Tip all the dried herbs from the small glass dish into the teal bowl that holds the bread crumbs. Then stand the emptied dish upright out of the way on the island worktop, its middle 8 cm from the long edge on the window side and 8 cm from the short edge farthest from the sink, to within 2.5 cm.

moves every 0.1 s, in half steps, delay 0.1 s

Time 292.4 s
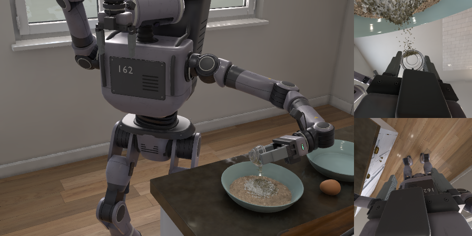C524 R452589569500600500405500531094e407551622 L555638494407513466527463411058e596628584

L501478498507488536500
L501476498507488536500
L501476498507488536500
L501480498506492531500
hold
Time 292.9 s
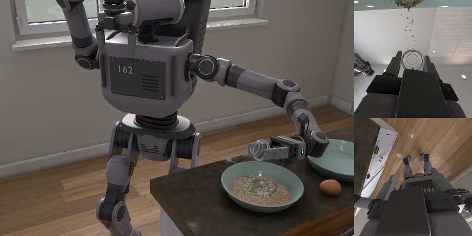C524 R452589569500600500405500531094e407551622 L555633493412484455547482414058e598628589

hold
hold
hold
hold
hold
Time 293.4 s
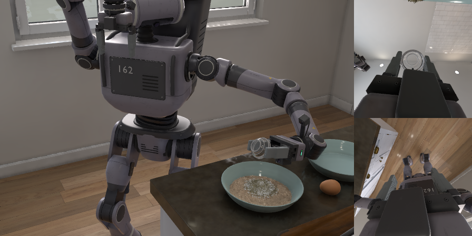C524 R452589569500600500405500531094e407551622 L556631493414479454549486414058e598628589

hold
L499500502492506487500
L499502502485512476500e490500483
L499502502481514471500
L498502503481514471500
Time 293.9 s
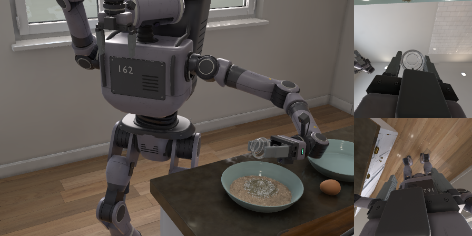C524 R452589569500600500405500531094e407551622 L555632493410484459544477413058e597628587

L498504503482516469500
L501504503482516469500
L499504502481514471500
L499504502481514471500
L499502502482516469500
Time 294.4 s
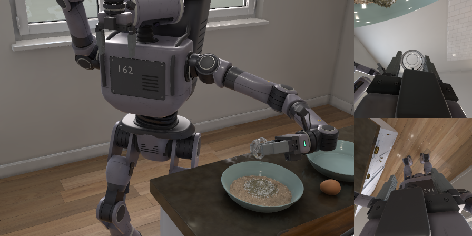C524 R452589569500600500405500531094e407551622 L555633494404505473522453414058e593629580

L499504502482516469500
L495504504481516471500
L492504504481514471500
L485504504482514469500
L479506505482516469500
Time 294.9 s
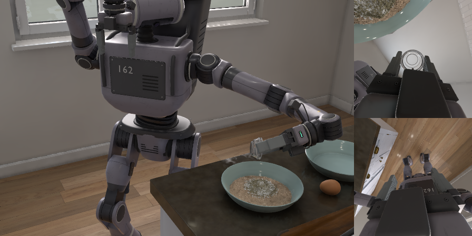C524 R452589569500600500405500531094e407551622 L554633495405528484495437422058e589627574

L475506505481516471500
L471506507483516472500
L466506508483514472500
L463506509481516471500
L460506509481516471500
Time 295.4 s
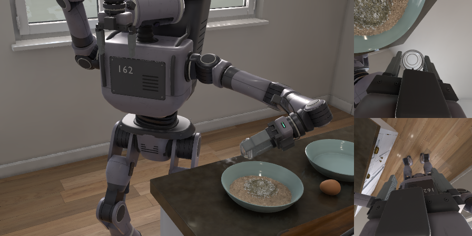C524 R452589569500600500405500531094e407551622 L547635496414551490467431436058e588624572

L456506509481516471500
L453508509481514471500
L453508509481514471500
L450508510481516471500
L447510510482516469500
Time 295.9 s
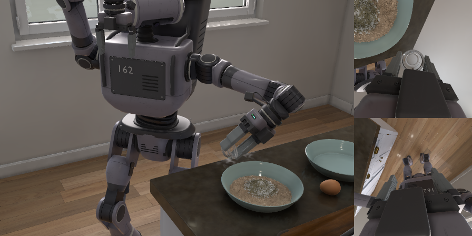C524 R452589569500600500405500531094e407551622 L536637499430571491440435454058e587623571

L447512510482514469500
L447514510483514472500
L447516510483516472500
L448522509481516471500
L450526510481516471500
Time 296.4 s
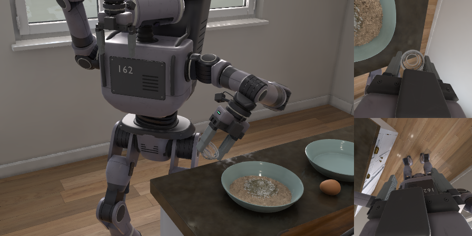C524 R452589569500600500405500531094e407551622 L522641501450586486419448473058e583622566

L456530509481516471500
L461536508481516471500
L468540505483514472500
L473544504483514472500
L479548503482516469500
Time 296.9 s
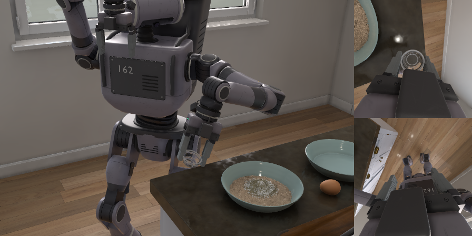C524 R452589569500600500405500531094e407551622 L511649503472593477405470493058e576623561

L486548503482516469500
L493546500483514472500
L497544501486512478500
L497540501491508484500
L500534500496504492500
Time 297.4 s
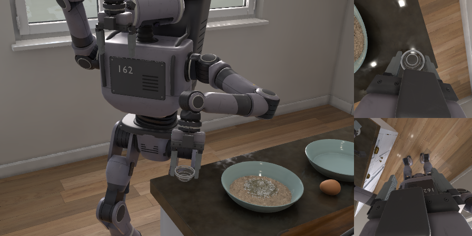C524 R452589569500600500405500531094e407551622 L507663503494593464401497510058e572627558

L500528500
L502516501
L500506500
hold
hold
L500506500500500500536
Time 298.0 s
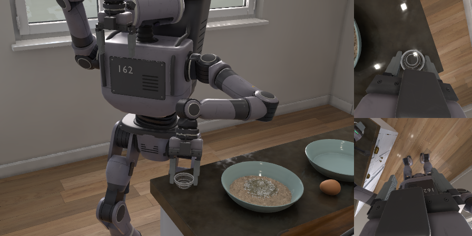C524 R452589569500600500405500531094e407551622 L507667503496592462401500511058e572628559

hold
hold
hold
hold
hold
L500500500
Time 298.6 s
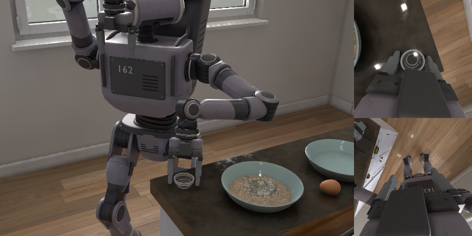C524 R452589569500600500405500531094e407551622 L507667504496592462401500511084e572628559

hold
L499486504
L501464510
L503438517
L503420521
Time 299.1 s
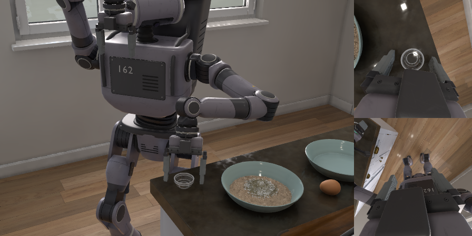C524 R452589569500600500405500531094e407551622 L507663505496592462401500511094e573626559

L502406526
L502402526
L503404524
Re501500498 L503414521e492456494
L501440513e497462498
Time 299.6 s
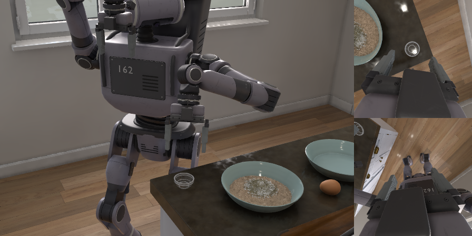C524 R452589569500600500405500531094e407551622 L508641511495592462401500511094e572618557

L501472506e500480500
hold
L500502500
hold
hold
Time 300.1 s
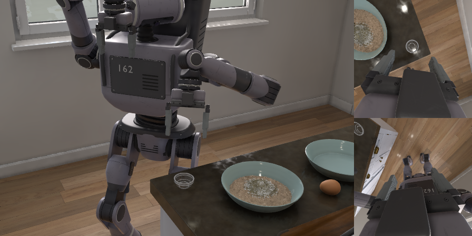C524 R452589569500600500405500531094e407551622 L508633513496593462401500511094e571613557

hold
hold
hold
hold
hold
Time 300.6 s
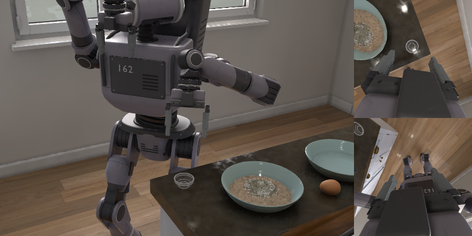C524 R452589569500600500405500531094e407551622 L508633513496593462401500511094e571613557

hold
hold
hold
hold
hold
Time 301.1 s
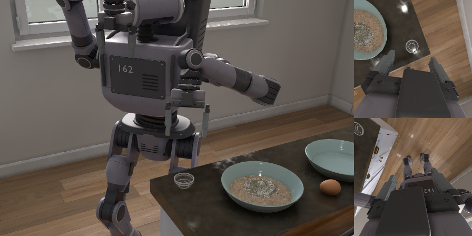C524 R452589569500600500405500531094e407551622 L508633513496593462401500511094e571613557

done
